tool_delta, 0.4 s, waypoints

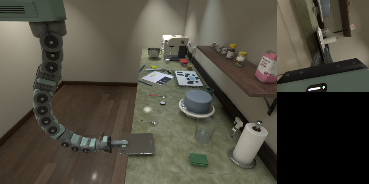R -78 802 706, 100 -3 2, -3 -100 0, 14. Base. Camera 1727, 0 50 87, 100 0 0

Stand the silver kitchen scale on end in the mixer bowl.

R534559502500504500486 B500500500
